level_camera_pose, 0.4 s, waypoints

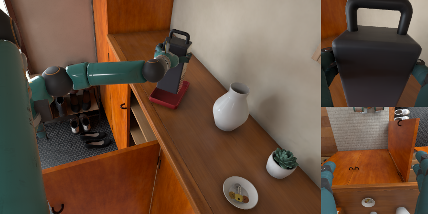R -177 365 229, 0 100 0, -39 0 92, 126, tips 0 -75 146, 12 74 147, -12 74 147. L 108 457 833, 37 18 91, 93 0 -37, 94, tips 0 57 146, 12 -54 147, -12 -54 147. Camera 1601, 7 67 74, 99 -11 0
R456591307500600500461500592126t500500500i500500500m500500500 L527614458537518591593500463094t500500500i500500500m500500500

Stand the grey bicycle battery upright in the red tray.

L527612457537517591593499463079t500473500i500522499m500523499
